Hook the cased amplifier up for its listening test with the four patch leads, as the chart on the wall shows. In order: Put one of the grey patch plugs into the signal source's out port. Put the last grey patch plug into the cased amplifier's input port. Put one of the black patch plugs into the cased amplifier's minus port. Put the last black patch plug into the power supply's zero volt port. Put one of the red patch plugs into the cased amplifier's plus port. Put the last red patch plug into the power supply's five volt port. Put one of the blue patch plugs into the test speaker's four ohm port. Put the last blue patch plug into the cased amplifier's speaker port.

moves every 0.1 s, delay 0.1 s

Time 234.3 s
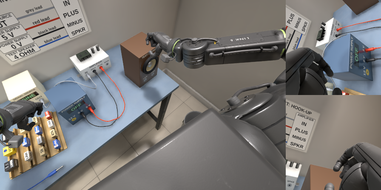C558 R504590361445578529474450583013t514521591i514558591m506537562r492534555l482533550e604545308 L412606293483598502486500401013t514478591i514442591m505464563r492466556l482467550e375546208 E468557

hold
hold
E505500
E525500
E556500
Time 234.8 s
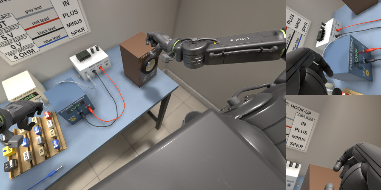C558 R506590361445578530474450583013t514521591i514558591m506537562r492534555l482533550e605545307 L412606294483598502485500401013t514478591i514442591m505464563r492466556l482467550e375546209 E468557

E590501
E616501
E628502
E623502
E602501
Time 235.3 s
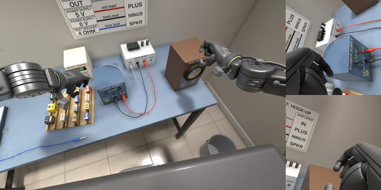C558 R561590345464578551513450586013t514521591i514558591m506537562r492534555l482533550e626545254 L448606326485598510444500417013t514478591i514442591m505464563r492466556l482467550e377546266 E494558

E568501
hold
hold
hold
hold
